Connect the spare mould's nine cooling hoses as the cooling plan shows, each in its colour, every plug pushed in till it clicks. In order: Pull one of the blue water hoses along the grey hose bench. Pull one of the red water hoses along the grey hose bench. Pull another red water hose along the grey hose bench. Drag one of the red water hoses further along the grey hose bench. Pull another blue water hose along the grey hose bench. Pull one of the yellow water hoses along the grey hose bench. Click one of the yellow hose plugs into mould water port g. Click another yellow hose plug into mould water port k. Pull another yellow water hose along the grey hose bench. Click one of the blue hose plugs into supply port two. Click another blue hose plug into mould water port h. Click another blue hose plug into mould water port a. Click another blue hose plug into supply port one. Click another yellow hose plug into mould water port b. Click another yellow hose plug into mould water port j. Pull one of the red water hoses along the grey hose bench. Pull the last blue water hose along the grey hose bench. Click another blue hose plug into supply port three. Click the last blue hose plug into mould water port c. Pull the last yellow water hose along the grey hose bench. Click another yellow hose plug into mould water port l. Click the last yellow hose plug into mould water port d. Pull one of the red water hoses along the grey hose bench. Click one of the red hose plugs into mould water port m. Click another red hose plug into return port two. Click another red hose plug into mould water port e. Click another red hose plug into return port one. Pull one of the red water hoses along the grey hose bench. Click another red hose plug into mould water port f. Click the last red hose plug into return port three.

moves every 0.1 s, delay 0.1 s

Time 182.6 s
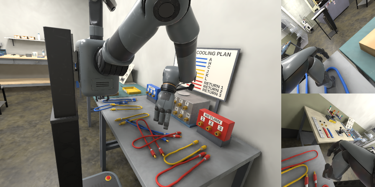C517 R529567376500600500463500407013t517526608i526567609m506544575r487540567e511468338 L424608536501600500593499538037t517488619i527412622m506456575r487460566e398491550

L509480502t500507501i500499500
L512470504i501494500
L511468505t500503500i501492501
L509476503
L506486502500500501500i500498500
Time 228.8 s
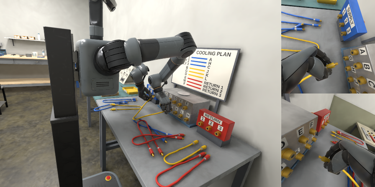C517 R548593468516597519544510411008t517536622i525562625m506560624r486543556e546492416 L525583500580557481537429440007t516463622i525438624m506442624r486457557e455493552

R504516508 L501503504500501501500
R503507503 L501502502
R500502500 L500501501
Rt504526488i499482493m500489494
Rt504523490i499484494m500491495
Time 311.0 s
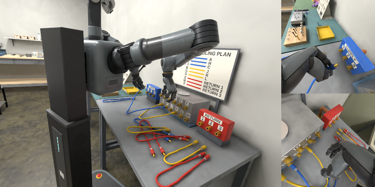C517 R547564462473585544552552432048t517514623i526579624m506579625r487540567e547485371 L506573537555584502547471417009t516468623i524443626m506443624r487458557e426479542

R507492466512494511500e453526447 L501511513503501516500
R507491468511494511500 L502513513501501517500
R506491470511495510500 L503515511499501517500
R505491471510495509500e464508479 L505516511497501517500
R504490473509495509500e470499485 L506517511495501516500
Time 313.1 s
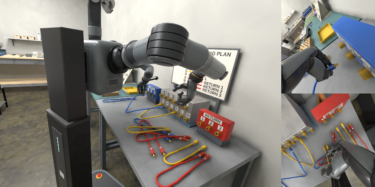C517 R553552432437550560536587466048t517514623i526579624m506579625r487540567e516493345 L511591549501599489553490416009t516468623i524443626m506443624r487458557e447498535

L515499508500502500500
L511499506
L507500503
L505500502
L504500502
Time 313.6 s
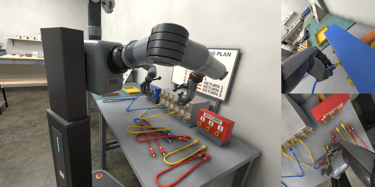C517 R554552432437550560536587466048t517514623i526579624m506579625r487540567e516493345 L517591552501599488552490415009t516468623i524443626m506443624r487458557e450501533

L504500503
L504500502
hold
L501499501
hold
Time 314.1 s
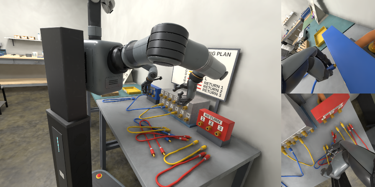C517 R553552432437550560536587466048t517514623i526579624m506579625r487540567e516493345 L518591553501599488552490415009t516468623i524443626m506443624r487458557e451502532

hold
hold
L502500500500497499500
L503500500500495499500
L505500501499496500500
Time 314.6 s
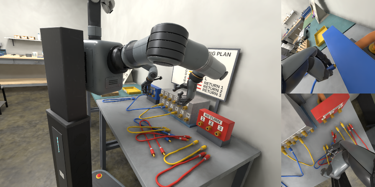C517 R553552432437550560536587466048t517514623i526579624m506579625r487540567e516493345 L519592553502599489555489417009t516468623i524443626m506443624r487458557e452502532

L507499503498498499500
L507499503
L508499503498500498500
L509499502498500498500
L510499502498501498500
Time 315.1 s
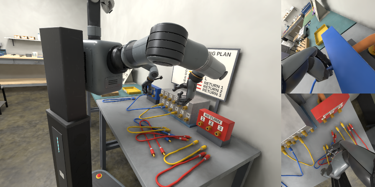C517 R553552432437550560536587466048t517514623i526579624m506579625r487540567e516493345 L520591554503599485557486419009t515468623i524442626m506443624r487458557e453504531

L510500502498501498500
L509500501498500498500
R502501499 L507500501498500498500
L507500502498501498500
L507500503498501498500
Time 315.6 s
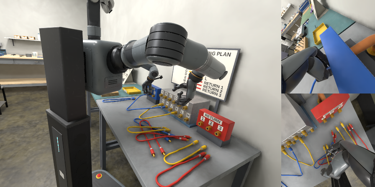C517 R553552432437550560536587466048t517514623i526579624m506579625r487540567e516493345 L521592554505598481556482419009t515468623i524442626m506443624r487458557e452505531

L507500504498500498500
L507500505498500498500
L507500505498500497500
L508500504498500497500
R503501503 L508500503498500498500
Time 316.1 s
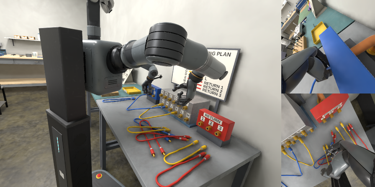C517 R553551431437550560536587466048t517514623i526579624m506579625r487540567e516493345 L521591555507597478556478420009t515468623i524443626m506443624r487458557e451505533

L506500502t506465485i498524490m500516492r500499500
R503502502 L503500501
L500500499
L497500498
hold
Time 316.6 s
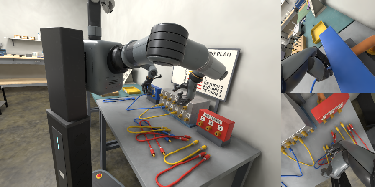C517 R554552432437550560536587466048t517514623i526579624m506579625r487540567e516493345 L521591554508597477555476420009t516468623i524443626m506443624r486457557e449504534

L498500498t505464484i498525489m500517491
R499499500 L498500498
L498500499
Lt505465485i498522491m500516492
L499500500t503475491i499515494m500508495r500501502
L500500500t501496498i500497498m500493499r500501505
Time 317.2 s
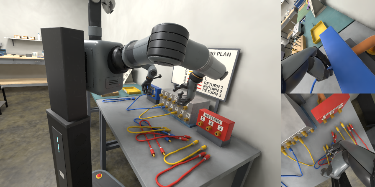C517 R554552432437550560536587466048t517514623i526579624m506579625r487540567e516493345 L520591554509597477555476420009t516469624i524443626m506444624r486457557e449504534

Lt501511500i501486499m500484500r500502509
R500500499 L500499500t501514500i502483498m500482500r500502507
L499494500501501500500t500515500i502484499m500487501r500501505
L497490498502502500500t500507500i501493499
L491486495504503500500t500501500m500499500
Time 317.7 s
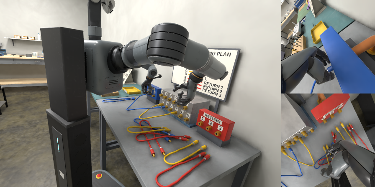C517 R554552432437550560536587466048t517514623i526579624m506579625r487540567e516493345 L520590554508597478555477419041t517482623i526425624m506425624r487460566e448502535

L485484491506504500500i500501500
L479488486507504501500m500501500
L476492484507504501500
L480495487505504501500
L487497492503503501500
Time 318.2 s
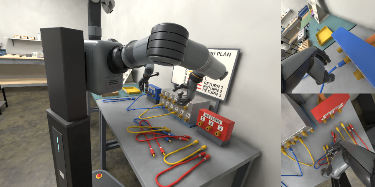C517 R554552432437550560536587466048t517514623i526579624m506579625r487540567e516493345 L511584548506599489548487413040t517482623i526425624m506425624r487460566e441491538

L494500497
hold
L500500500
hold
hold
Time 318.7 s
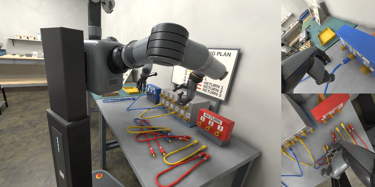C517 R554552432437550560536587466048t517514623i526579624m506579625r487540567e516493345 L508583546505599490547489412040t517482623i526425624m506425624r487460566e441490538

hold
L496497502501500500500t500504500i500496500m500496500
L490494506502500501500
L479494513504501502500
L469498519506502503500
L465506523507503503500
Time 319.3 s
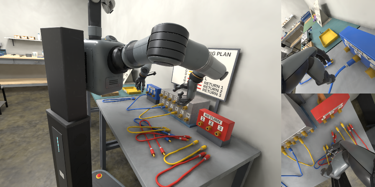C517 R554552432437550560536587466048t517514623i526579624m506579625r487540567e516493345 L501581550503600495546494411047t517485623i526421624m506422624r487460566e435486540

L466516522507502503500
L474527516505501503500e497506503
L484533510503501502500
L493527506502501501500
R500500500 L497517502
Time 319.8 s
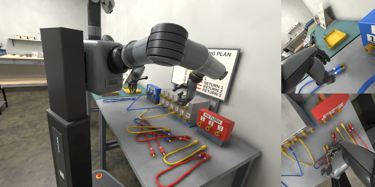C517 R554552432437550560536587466048t517514623i526579624m506579625r487540567e516493345 L487594559498600504543504410047t517485623i526421624m506421624r487460566e432490542

L498508500
hold
L500500500
hold
hold
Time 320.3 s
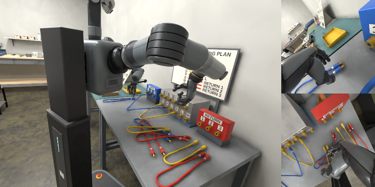C517 R553552432437550560536587466048t517514623i526579624m506579625r487540567e516493345 L486597559498600504543505410047t517485623i526421624m506421624r487460566e433491542

hold
L502506502t500493500i499505500m500505500
L503514503t500489500i499511500m500511500
L502518503500499500500t500495500i500502500m500502500
L502518503t501485497i500506499m500506498r500500498
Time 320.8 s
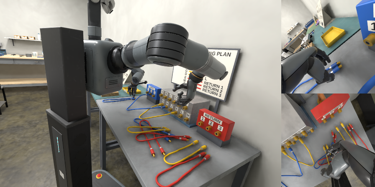C517 R554552432437550560536587466048t517514623i526579624m506579625r487540567e516493345 L487602560498600504543505410032t517477623i526429624m506429624r487460566e435495542

L502514499t500499500i500503500m500503500r500500501
L502509495t500499501r500500501
L503505493t499505501i500498500m500500501r500500501
L504506491t500497500i500501500r500500499
L504508490t500496499i500501500r500500498
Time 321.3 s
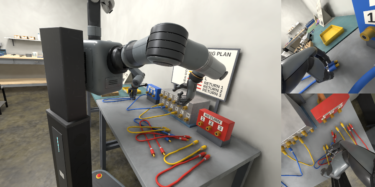C517 R553552432437550560536587466048t517514623i526579624m506579625r487540567e516493345 L489605558498600506544506410029t517475623i526427624m506431624r487460567e438498541

L503510491r500500497
L502513493t500497499i500505499m500499500
L501516495t500497499i499507499m500501500r500500498
L501517496t501497499i499509499
R502501502 Lt501497499r500500499
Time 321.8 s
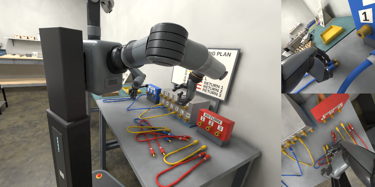C517 R553552431437550560536587466048t517514623i526579624m506579625r487540567e516493345 L490606557498600508545508411025t517469622i526423624m506433623r487460563e440500540

Lt501496500i499510500m500500501r500499499
Lt500496499i499511499m500500501
Lt500496499m500501500r500500499
L501511496t500497499m500501500r500500499
L501505496t500497499i499512499m500501500
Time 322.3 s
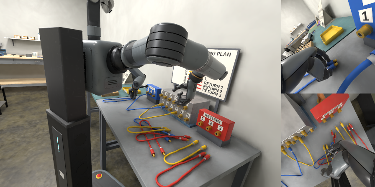C517 R553552431437550560536587466048t517514623i526579624m506579625r487540567e516493345 L490606557498600508544509411018t518464621i526424624m506435622r487459562e440499540

L501502496t500497499m500501500r500500499
L500503497t500496499i499510499m500501500r500500498
Lr500499498
Lt500502501i500504500m500497501
R500500501 Lt499514504i500502501m500495503r500501507
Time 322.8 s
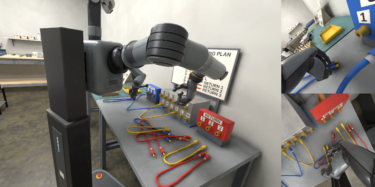C517 R553552432437550560536587466048t517514623i526579624m506579625r487540567e516493345 L490606556498600506544506410012t518462620i526431624m506436622r487458560e439499541

Lt499507504i500497501m500499503
Lt499507502m500500502
Lt500501500m500502502
Lm500503501
Lm500503501
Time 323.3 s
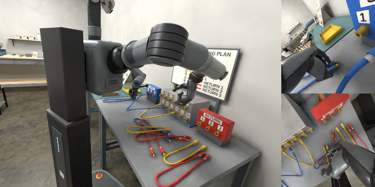C517 R553552432437550560536587466048t517514623i526579624m506579625r487540567e516493345 L490605556498600505544506410021t517471624i526429624m506439624r487460567e439499541

Lm500503501
Lm500503501
Lm500504501
Li500501500m500504500
Li500501500m500501500
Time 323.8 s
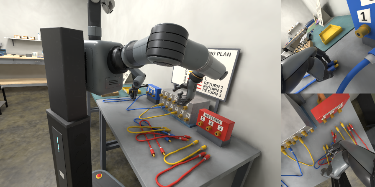C517 R553552432437550560536587466048t517514623i526579624m506579625r487540567e516493345 L490606557498600505544506410020t517471623i526426625m506444625r487460567e439499541

Lt501493498i500504499m500502498r500500499
Lr500500498
hold
Lt500497499r500500498
hold
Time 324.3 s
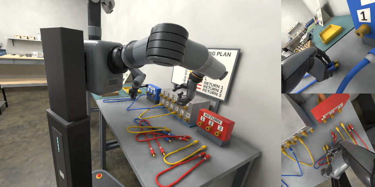C517 R553552432437550560536587466048t517514623i526579624m506579625r487540567e516493345 L490606556498600505544505410016t517469623i526427624m506445624r487460564e439499541

Lt500497500
hold
L499503499500500498500
L499500499501500495500
L498488498503500492500
L498478499504500491500
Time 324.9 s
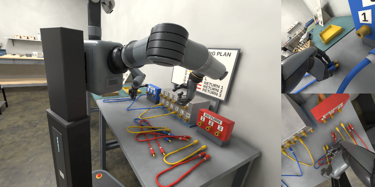C517 R553552432437550560536587466048t517514623i526579624m506579625r487540567e516493345 L490605556503600507544505410015t517468623i526428624m506445623r487460564e437496541

L498479500503500493500t500496499i500502500m500502500r500500499
L499486499502500495500t500496499i500502500m500502500
Lt500501501i500500501m500500502r500500503
L500499500t500500502i500502501m500502502
Li500503500
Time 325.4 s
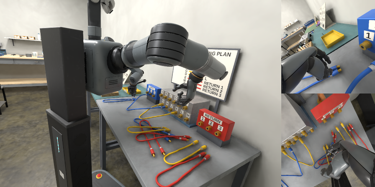C517 R553552432437550560536587466048t517514623i526579624m506579625r487540567e516493345 L490597556513598512544505410009t517465623i526430624m506447624r487460565e434491542

Lt500497500i500505500m500502500
Lt500494500i500505500
Li500504500
L499498500t500495500i500505500
L497493499i500505500
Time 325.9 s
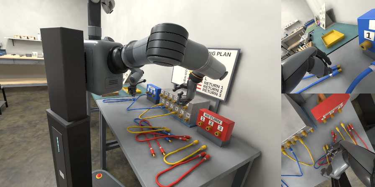C517 R553552432437550560536587466048t517514623i526579624m506579625r487540567e516493345 L490597556513598512544505411001t517460624i525437625m506449625r487460567e433490542

L493486498i500505500
L487476495i500505500
L479468493499500501500i500505500
L471469491498499502500i500505500
L464474489497499503500t500498499i500504499
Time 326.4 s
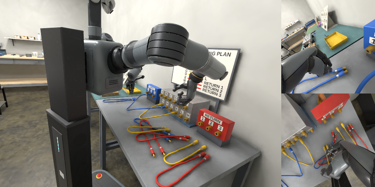C517 R554552432437550560536587466048t517514623i526579624m506579625r487540567e516493345 L482585553512599511544505411000t517458624i524444625m506449625r487460567e423480543

L460482488497499505500t501486495i500506498m500506497r500500498
L457491487496499505500t502478491i499509496m500510495r500500497
L456501487496498505500t502483493i499507497m500508496r500500497
L457509487496498505500t501494498i500502499m500502499r500500497
L460518488496499505500t500499500i500500499m500500499r500500497
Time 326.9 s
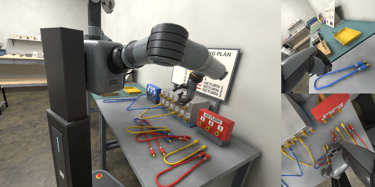C517 R553552432437550560536587466048t517514623i526579624m506579625r487540567e516493345 L460580545505600505546502411000t517455623i524446624m506450624r487460564e407474543

L464525489497499504500m500500499r500500497e493508504
L471531491498499503500t500498499i500501500r500499498e502513505
L479531494m500501500e506516506
L487523496e506513505
L493514498
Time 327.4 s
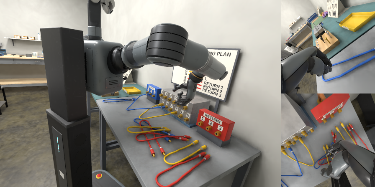C517 R553552432437550560536587466048t517514623i526579624m506579625r487540567e516493345 L444594539500600500547500412000t517456623i524444625m506449624r487459560e407481546

Li500502499r500500501
L499501499
hold
L500500500
L500503500m500502499
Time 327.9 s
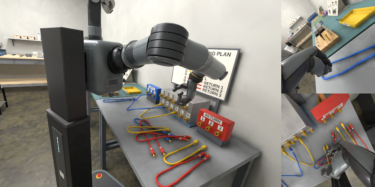C517 R553552432437550560536587466048t517514623i526579624m506579625r487540567e516493345 L442597539500600500547500412000t517457623i524445624m506449625r487459561e407482546

L500509500
L500516500
L500522501
L503523502
L512516505
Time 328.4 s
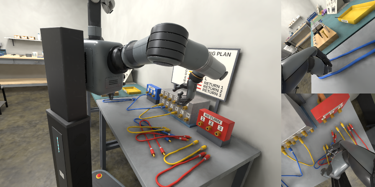C517 R553552432437550560536587466048t517514623i526579624m506579625r487540567e516493345 L443606539500600500547500412000t517457623i524445624m506449624r487459561e412489548

L520508508
L525502510
L527501511t501496499i500502499m500502499
L527501511t502483493i499509497m500508496
L527501511t504472486i499515494m500514492r500500499
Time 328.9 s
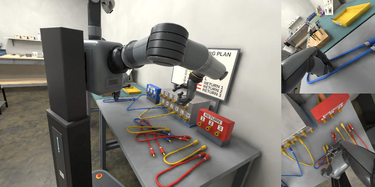C517 R553552432437550560536587466048t517514623i526579624m506579625r487540567e516493345 L456608545500600500547501412000t517455623i524445624m506450624r487459561e419493547

L527500512t505468483i499517493m500515491r500499497
L528500512t505470483m500514491
L527500512t505471484i499516493r500499497
L526500513t504474486i499515493m500512492
L524500516t505471484i499516492m500514491
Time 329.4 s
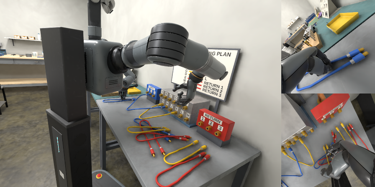C517 R553552432437550560536587466048t517514623i526579624m506579625r487540567e516493345 L470608552500600500548500412000t517453622i524446625m506452623r486457557e425496546

L520499519r500500499
L510493521
L503484519
L500470511
L500462503
